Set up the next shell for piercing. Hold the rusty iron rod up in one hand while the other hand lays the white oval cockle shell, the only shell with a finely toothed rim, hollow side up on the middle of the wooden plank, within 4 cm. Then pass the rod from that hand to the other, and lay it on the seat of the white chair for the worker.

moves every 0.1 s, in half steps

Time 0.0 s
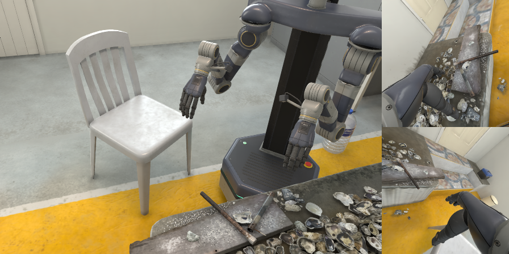C538 R515680519500600500455500411096t515488623i521606624m504606625r487607622l472604602e545687589 L600687461500600500545500590096t515512623i521394624m504394625r487393622l472396602e656693512

R502498500 L502500500
Lm500502500
Li498500500m500519499r500511501l500502501
Li496500500m500544485r500542494l502524507
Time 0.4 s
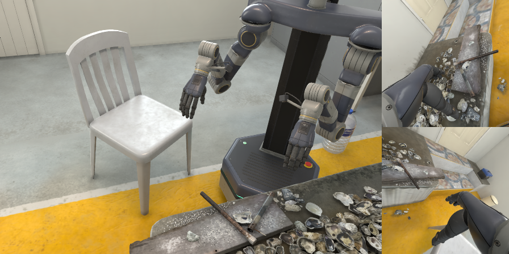C538 R515680519500600500455500411096t515488623i521606624m504606625r487607622l472604602e544687589 L600687461500600500545500590096t515512623i520394624m504408625r487402622l472398604e656693512

Li495500500m501554462r502563467l506554496
Lm502539457r503549448l507560468
Li498500500m502516471l505536455
Lm501503489l501509466
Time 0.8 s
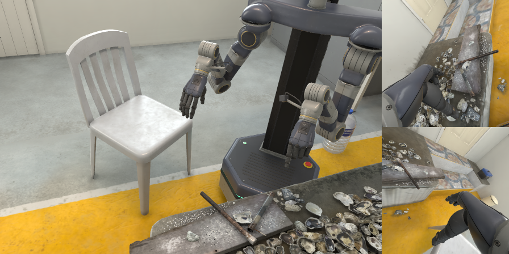C538 R515680519500600500455500411096t515488623i521606624m504606625r487607622l472604602e544687589 L600687461500600500545500590071t515512623i516395624m506456580r490461572l479463569e656693512

Lm500501494l500499485
Lm500500495r500499495
Ll500500497
Ri501500500r500489501l500498501
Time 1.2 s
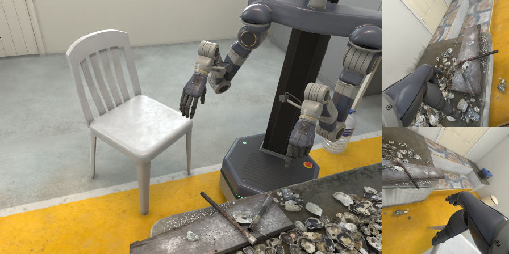C538 R515680519500600500455500411096t515488623i521606624m504606625r487606622l472604602e544687589 L600687461500600500545500590072t515512623i515394624m506456574r490460566l478461560e656693512

Ri502500500m501500500r500458494l502476507
Rm502500500r502437467l506446496
Rm502500500r503451448l507440467
Ri501500500l505464455
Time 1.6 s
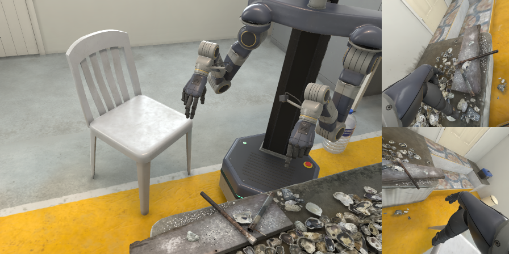C538 R515680519500600500455500411096t515488623i523606624m506606625r490540579l478540584e544687589 L600687461500600500545500590072t515512623i515394624m506456574r490460566l478461559e656693512

Rl501491466
Rl500501485
Rt500501500i500499500m500499500r500501495 Lt500499500i500501500
R503504494t500509501i500488501m500491500 L491504494500502500500t500491502i500509502
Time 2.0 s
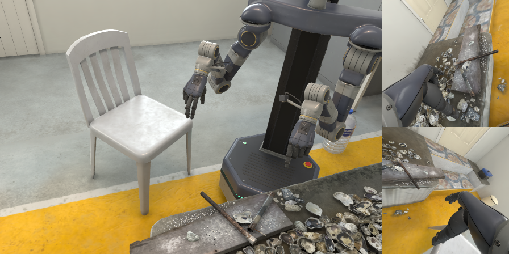C538 R515680519500600500455500411096t515489623i524604625m506605625r490540568l479539560e544687589 L599687461500600500545500589070t515511623i515396624m506456574r490460566l478461559e656693512

R509512485t500511501i500485501m500488500 L474516485500504500500t500487501i500512501
R515520474t500514501i500487500m500488500 L454530473498506502500t500486499i500515496
R521528463t500512500i500496500m500488500 L435540464498510502500t500489494i500512491
R528532456t500505500i500496500m500495500 L426548458498512502500t500489488i501513483
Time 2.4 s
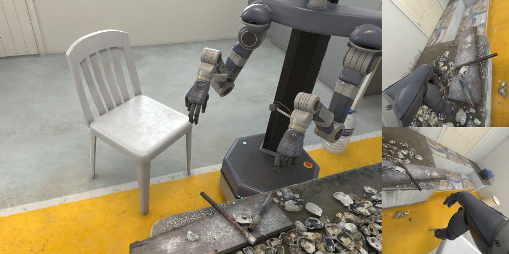C538 R518685512500600500455500411069t515505624i524589625m506589625r490540566l479539560e548689586 L588694454500600500550500587042t515493621i516416618m506456574r490460566l478461559e653692510

R537534454t500504500m500495500 L421554453497512504500t501489484i501511487
R545532453500500500500t500505500i500497500m500499500l500501499 L421558455497512504500t501488488i501510493
R549532452t500512500i500495500m500496500r500500498l501501498e524508482 L421560455497512504500t500490494i500505499
R556532451t500503500i500497500m500498500r500500499l500500499 L420564457497512504500t500493498i501505498m500500499r500500499l501499499
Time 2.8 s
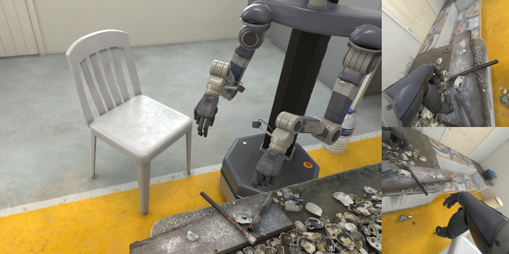C538 R528693502501600501455501411056t515513624i524584625m506586625r490540565l479539559e554691582 L570708444499600499558502582022t516479607i517428608m506456574r490460566l478461559e648689504

R563530453500500500500t500496500i500501500m500499500r500500501l500500501 L422566459495512503500t500498500i500503500m500500501r499500500l501500500
R571528454t500494500r500500501l500500501 L428566461495512503500t500499500m500500501r500500501
R575526457502500500500 L431566463497510504500r500500501l500500501
R568520463 L442556471497508504500t500499499i500502499
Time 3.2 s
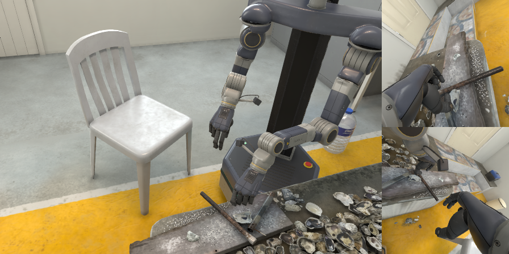C538 R544699491501600502455502411062t515508624i524586625m506585625r490540566l479539560e560693577 L554722435498600497564503577019t516477607i517430608m506456575r490460566l479461560e640685497

R554514473 L457542478497508504500t501491497i502510496m500500497r500500498l500499498
R533508486 L474526487t500499500i500501500m500500499r500500499l501500500
R513502494 Lt500501501i499497502l500500501
R504500501 Li499495502r500500501l500500501
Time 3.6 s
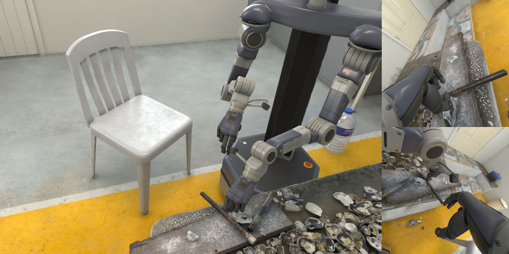C538 R549701488501600502455502411063t515508624i524586625m506585625r490540566l479539560e558693575 L549727433497600497566504575016t517475606i517432608m506456574r490460566l479461560e636682494

Lm500500501
hold
hold
L500512500
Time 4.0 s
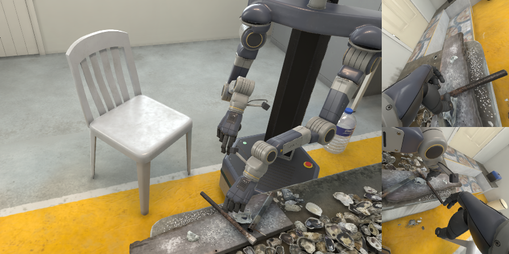C538 R549701488501600502455502411063t515508624i524586625m506585625r490540566l479539560e559693576 L549728433497600496566505575017t516476607i517431608m506456574r490460566l479461560e636682494

L500528502
L500542502500498500500
L502548502500496500500
L502546502
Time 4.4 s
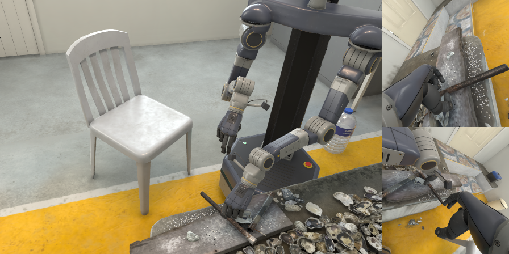C538 R549701488501600502455502411063t515508624i524586625m506585625r490540566l479539560e559693576 L549737433497600497565504576017t516476607i517431608m506456574r490460566l479461560e635682495

L502540502498498502500
L500530502
L502524502
L502518500500500500500
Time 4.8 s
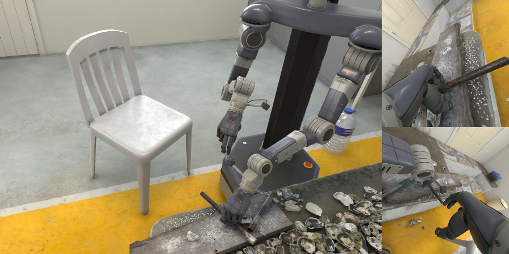C538 R549701488501600502455502411063t515508624i524586625m506585625r490540566l479539560e559693576 L549744434497600496564505576017t516476607i517431608m506456574r490460566l479461560e635682495

L500512500
L500506500
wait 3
Lt501500500
hold
L504498503
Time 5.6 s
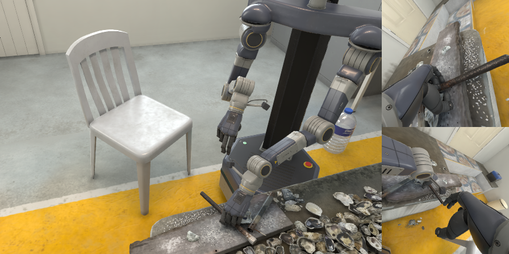C538 R549701488501600502455502411063t515508624i524586625m506585625r490540566l479539560e559693576 L549746433497600496564505576017t517476606i517431608m506456574r490460566l479461560e634681495

hold
hold
L500498500
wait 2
L500502500
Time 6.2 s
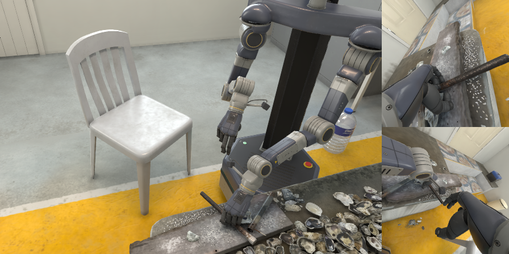C538 R549701488501600502455502411063t515508624i524586625m506585625r490540566l479539560e559693576 L549746434497600496564505576017t517476606i517431608m506456574r490460566l479461560e634682495

L500504500t500496500i501504500
Lt500495500i501505500
Li500505500
hold
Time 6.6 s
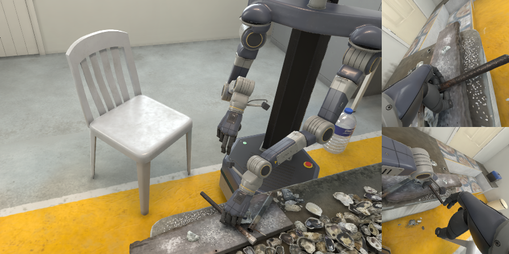C538 R549701488501600502455502411063t515508624i524586625m506585625r490540566l479539560e559693576 L549746433497600496564505576010t517472606i517435608m506457574r490460566l479461560e634681495

Lt500498500i500500499
Lt500498500
Lt500497501
Lt500497500
Lt501497500
hold
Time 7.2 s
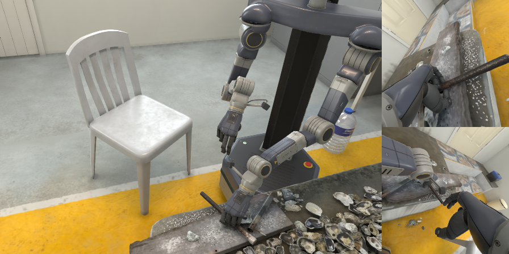C538 R549701488501600502455502411063t515508624i524586625m506585625r490540566l479539560e559693576 L549746433497600496564505576006t517467606i518434607m506456574r490460566l479461560e634681495

Lt500498500
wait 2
Lt500500499i500503499
Lt501490495i502512495m500500498r500500498l500500498
Lt503482489i504519489m500500497r500500497
Lt503481488i504520488m500500497r500500497l501500497
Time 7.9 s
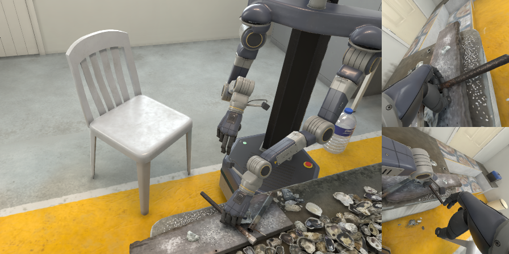C538 R549701488501600502455502411063t515508624i524586625m506585625r490540566l479539560e559693576 L549746433497600496564505576001t518464604i518437606m506456572r490460564l478461558e634681495

Lt503481489i504520489m500500497r500500497
Lm500500497r500500497l501499498
Lm500500497r500500497l501499498
Li504520488m500500497r500500497l500500498
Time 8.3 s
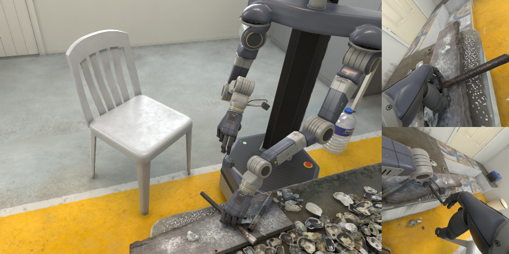C538 R549701488501600502455502411063t515508624i524586625m506585625r490540566l479539560e559693576 L549746433497600496564505576001t518462604i518437607m506456568r490460561l479460555e634681495

Lm500500497l500500498
L502494500m500500497r500499497l500500498
L502488500
L502474500m500499498l500499498
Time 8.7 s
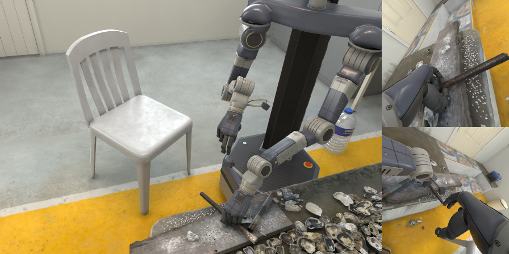C538 R549701488501600502455502411063t515508624i524586625m506585625r490540566l479539560e559693576 L549746434497600496564505576001t518463605i518437607m506456564r490459557l479460553e635682495

L498460500
L498454500t502481487r499499499
L500452500
L500458500
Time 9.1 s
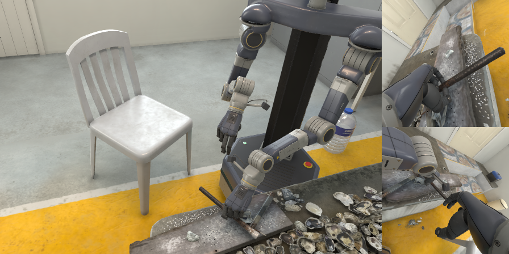C538 R549701488501600502455502411063t515508624i524586625m506585625r490540566l479539560e559693576 L549738434497600496564505576001t518463605i518437607m506455563r490459556l478459551e636682495

L500468500t502482488r500498499l500499499
L502480500
hold
hold
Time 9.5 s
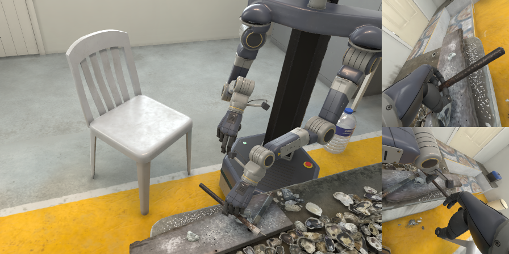C538 R549701488501600502455502411063t515508624i524586625m506585625r490540566l479539560e559693576 L549734434497600496564505576001t518463605i518437607m506455563r490457556l478458550e636682495

hold
R505504495498498500500 L513478498498500502500
R510508490498496500500 L526458492495502505500
R515512484500496500500 L539440489493504507500
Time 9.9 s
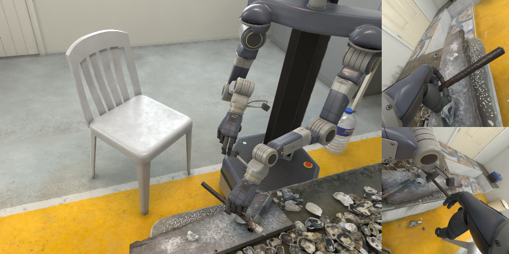C538 R550702487501600501456501410063t515508624i524586625m506585625r490540566l479539560e559693576 L552730433495600494565508576001t519463605i518437607m506455563r490457556l478458550e639684496

R520516477498494500500 L549426489490504508500
R527520474498494498500 L555414488488504510500
R533522473498494498500 L561410489488506510500
R538522470 L562410493488506512500
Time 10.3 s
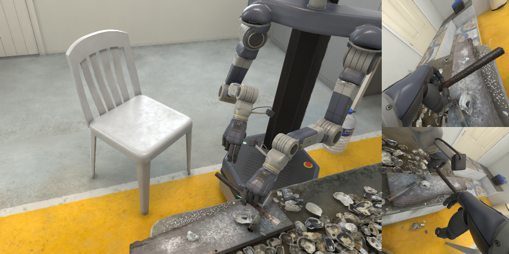C538 R556706481502600501460502408063t515508624i524586625m506585625r490540566l479539560e555692573 L563712429487598486566519572001t519463605i518437607m506455563r490457556l478458550e648688500

R544522469498496500500 L562410495486506512500
R555524467496498497500e476494473 L561408499486506512500
R561526466e476492465 L560408505485506514500
R569526466496502497500e480490454 L559410511485506516500
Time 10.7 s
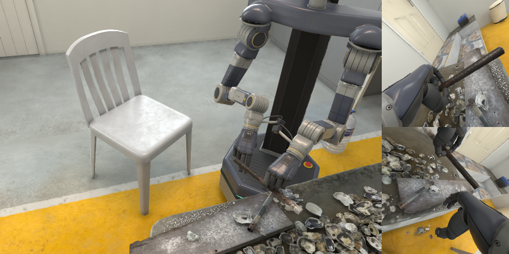C538 R567712474503600500462501408063t515508624i524586625m506585625r490540566l479539560e550691567 L576693429477594476567533567001t519463605i518438607m506455563r490457556l478458550e654691505

R577526465496504497500e484490442 L558412515485506516500
R587526467496508497500e492488430 L555416520485506516500
R591526468496510497500e502484421 L550422525487504516500
R595524468496510497500 L545430533487504516500
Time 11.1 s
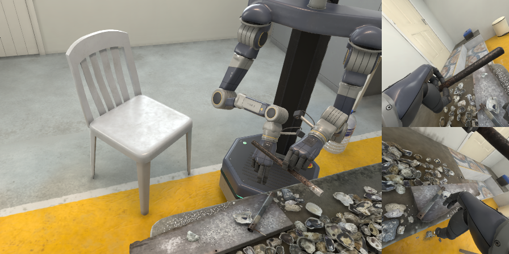C538 R586718466505600497457500410063t515508624i524586625m506585625r490540566l479539560e548688551 L588675432465588467564548560001t519463605i518438607m506455563r490457556l478458550e659693511

R599522471498512498500 L540438536487504514500
R600520473498514498500 L536446539487504514500
R600520475496514497500 L531452540487504514500
R602520476496514497500 L527458541488504512500
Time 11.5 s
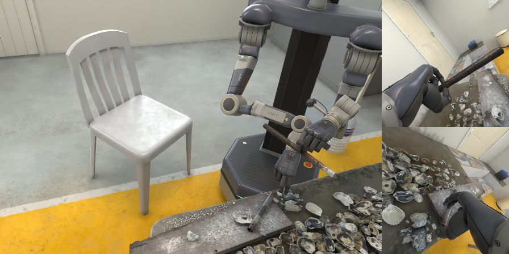C538 R608723459506600496448499415063t515508624i524586625m506585625r490540566l479539560e557683533 L595663440454579460560561552001t519463605i518438607m506455563r490457556l478458550e663694519

R602518478496516497500e578462431 L523462543490502512500
R597514481496516499500 L518468544492502513500
R588512483498514500500 L515472543490502510500
R572510487498512498500 L512478537493502507500
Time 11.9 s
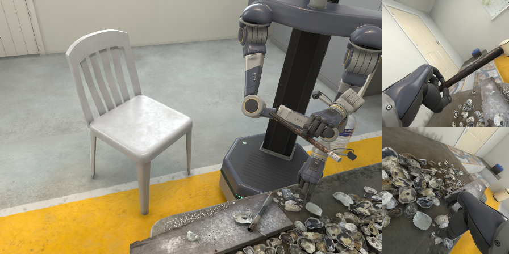C538 R629727454506600494438499422063t515508624i524586625m506585625r490540566l479539560e576675520 L600656449447572455555570546001t519463605i518438607m506455563r490457556l478458550e667693530

R550506491498510498500 L508484526495502505500
R527504497 L504492513497500504500
L499496506t501481488i505520486
hold
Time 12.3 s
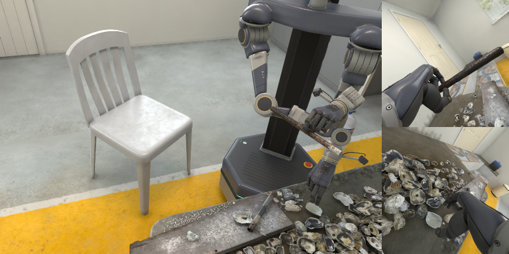C538 R636729452506600493434499425063t515508624i524586625m506585625r490540566l479539560e584671518 L601655452445569453553572545001t519463605i518438607m506455563r490457556l478458550e669693534

hold
hold
hold
L499496504
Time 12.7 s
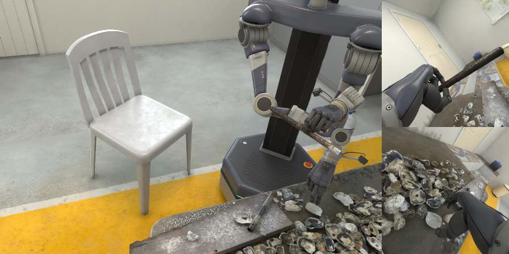C538 R636729452506600493434499425063t515508624i524586625m506585625r490540566l479539560e584671518 L601655452445569453553572545001t519463605i518438607m506455563r490457556l478458550e669693534

R498496502 L499496506
hold
hold
hold
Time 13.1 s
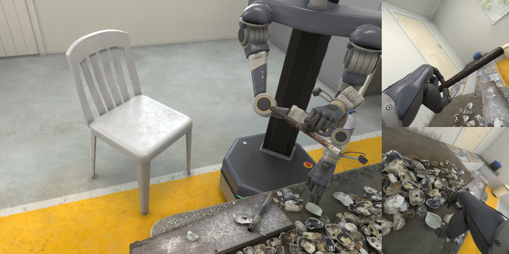C538 R636728452506600493434499425063t515508624i524586625m506585625r490540566l479539560e584671518 L600654452445569454553572545001t519463605i518438607m506455563r490457556l478458550e669693534

R502510502
R502522500498498500500
R502534500500496500500
R502542500500496500500
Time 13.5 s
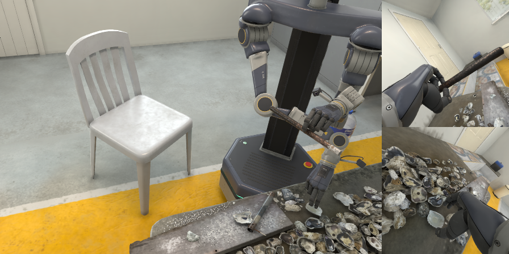C538 R636734452506600493436499423063t515508624i524586625m506585625r490540566l479539560e585672519 L600655452445569454553572545001t519463605i518438607m506455563r490457556l478458550e669693534

R502546500
R502542500498498500500
R502534500
R500528500500498500500
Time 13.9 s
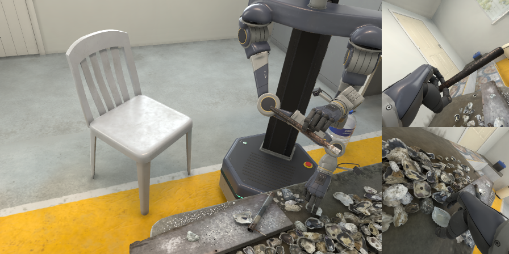C538 R637744452506600493437498422063t515508624i524586625m506585625r490540566l479539560e588672521 L600655452445569454553572545001t519463605i518438607m506455563r490457556l478458550e669693534

R500522500
R500518502
R500514502
R500510502
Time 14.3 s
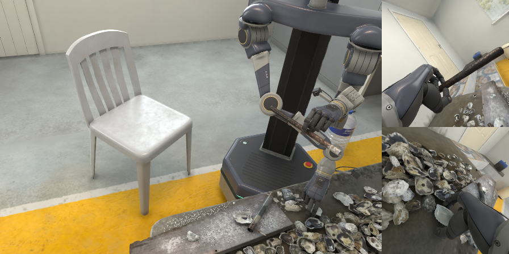C538 R637748452506600493437498422063t515508624i524586625m506585625r490540566l479539560e590672521 L600655452445569454553572545001t519463605i518438607m506455563r490457556l478458550e669693534

hold
hold
R500500502 Lt500481489
Rm500501500
Rt500504500i500496500m500496500
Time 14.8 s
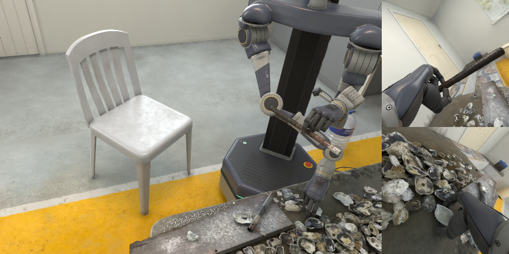C538 R637748452506600493437498422063t515508624i524586625m506585625r490540566l479539560e591672521 L600655452445569454553572545001t518463605i518438607m506455563r490457556l478458550e669693534

Rt500511500i500488500m500489500
Rt500503500i500499500m500498500r500500499l500500499
Rt500503500i500501500m500498500r500501498l500500498
Rt500503500i500500499m500498500
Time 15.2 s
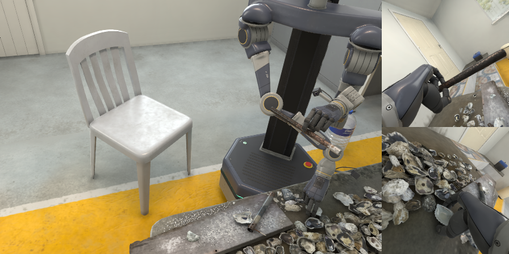C538 R637748452506600493437498422052t515514625i524581625m506581625r490540565l479539559e591672521 L600655452445569454553572545001t518463605i518438607m506455563r490457556l478458550e669693534

Ri500497500r500500498l500500498
Rr500500498
hold
Rt500502500i500499500m500497500
hold
Ri500499500
Rt500502500i500498500m500497500
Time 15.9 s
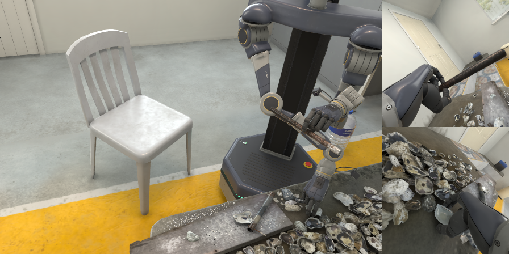C538 R637748452506600493437498422047t515517625i524578625m506579625r490541563l478539557e591672521 L600655452445569454553572545001t518463605i518438607m506455563r490457556l478458550e669693534

hold
Rt500503500
Ri500499500m500497500
hold
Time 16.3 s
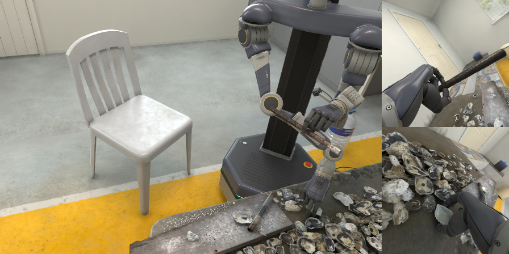C538 R637748452506600493437498422044t515518625i524576625m506578626r490541563l478539557e591672521 L600655452445569454553572545001t518463605i518438607m506455563r490457556l478458550e669693534

R500500502i500498500m500497500
R500494502t500503499m500496499
R500488502
R500476500i500498500
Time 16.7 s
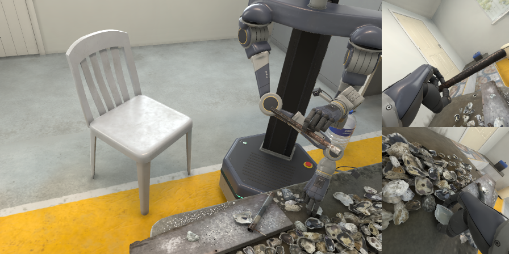C538 R637747452506600493437498422041t515519624i524576625m506575625r490541563l478539557e590672521 L600655452445569454553572545001t518463605i518438607m506455563r490457556l478458550e669693534

R500466502
R500460502m500499500e481498491
R498460502
R500466500
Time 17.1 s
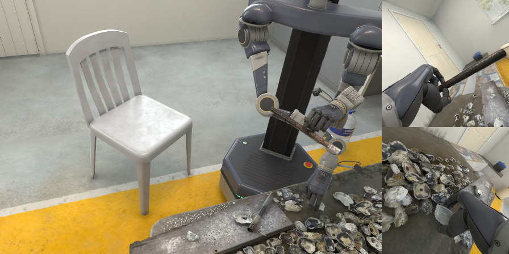C538 R637739452507600493437498422041t515519624i524575626m506575625r490541563l478539557e586672520 L600655452445569454553572545001t518463605i518438607m506455563r490457556l478458550e669693534

R500474500
R500484502
hold
hold
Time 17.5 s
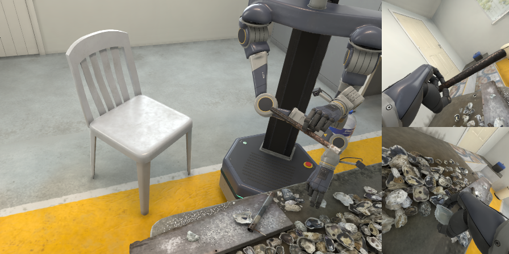C538 R637736452506600493437498422041t515519624i524575626m506575625r490541563l478539557e585672519 L600654452445569454553572545001t518463605i518438607m506455563r490457556l478458550e669693534

hold
R480496496500502500500
R457492490
R434490484500502500500
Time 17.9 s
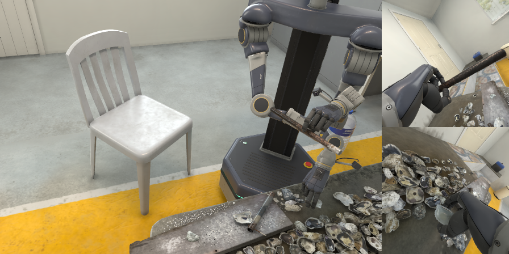C538 R630735450506600493436499423041t515519624i524575626m506575625r490541562l478539557e582673520 L600655452445569454553572545001t518463605i518438607m506455563r490457556l478458550e669693534

R416488479500504500500
R405486477500504500500
R401486476498504500500e433512512
R399488476498504500500
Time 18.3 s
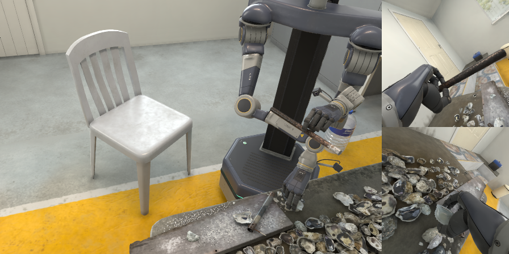C538 R609732445506599492434498425041t515519624i524575626m506575625r490541562l478539557e567676522 L600655452445569454553572545001t518463605i518438607m506455563r490457556l478458550e669693534

R399486474500504500500
R399488474500506500500
R399488474
R397490473500504500500
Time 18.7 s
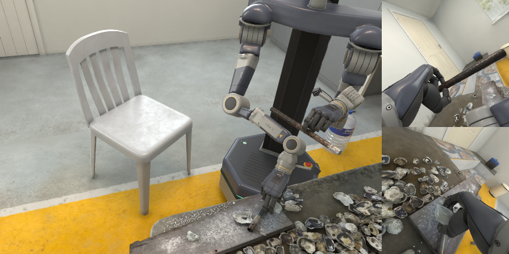C538 R586730439506600492432499427041t515519624i524575626m506575625r490541562l478539557e556678526 L600655452445569454553572545001t518463605i518438607m506455563r490457556l478458550e669693534

R397490473500504500500
R399492472500504502500e461490503
R399494472500504502500
R399496472498504500500
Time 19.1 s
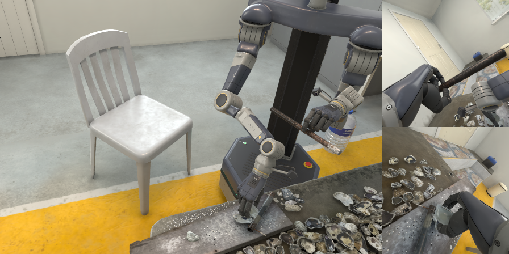C538 R564729432506600492430499429041t515519624i524575626m506575625r490541562l478539557e548676528 L600655452445569454553572545001t518463605i518438607m506455563r490457556l478458550e669693534

R399498472498504500500
R400500470500504500500
R404504468500504500500
R414512472
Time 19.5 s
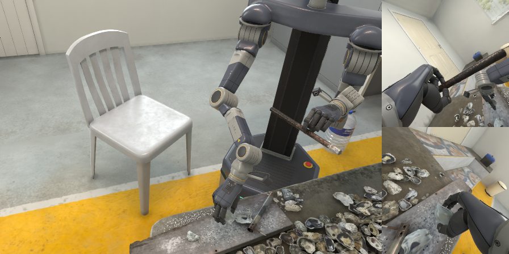C538 R542730425506600492428499431041t515519624i524575626m506575625r490541562l478539557e543673526 L600654452445569453553572545001t518463605i518438607m506455563r490457556l478458550e669693534

R429520477498502502500
R452528485
R475534491500502500500
R491532496
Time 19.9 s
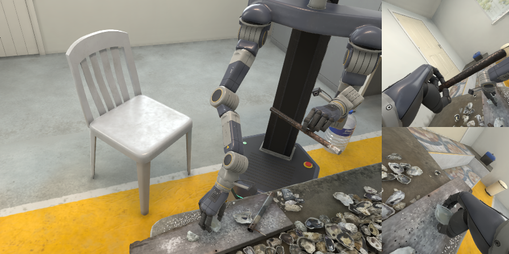C538 R532737422506600492427499432041t515519624i524575626m506575625r490541562l478539557e543669522 L600654452445569453553572545001t518463605i518438607m506455563r490457556l478458550e669693534

R498526500
R502520502
R502510502
R502504502
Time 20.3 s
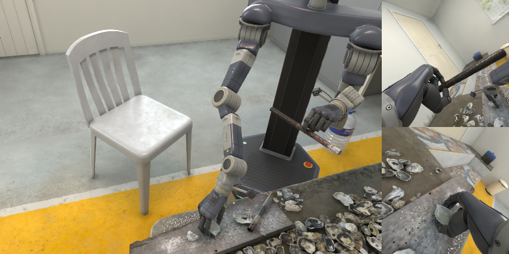C538 R532741422506600492427499432041t515519624i524575626m506575625r490541562l478539557e545669521 L600654452445569454553572545001t518463605i518438607m506455563r490457556l478458550e669693534

hold
hold
hold
hold
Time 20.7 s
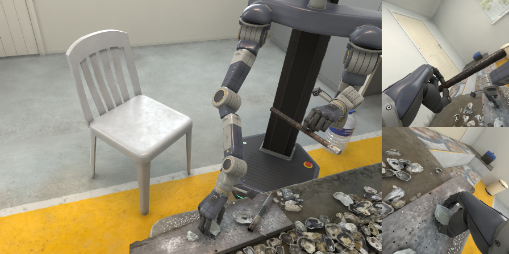C538 R532741422506600492427499432041t515519624i524575626m506575625r490541562l478539557e545669520 L600655452445569454553572545001t518463605i518438607m506455563r490457556l478458550e669693534

R502498502
hold
R502498502
hold
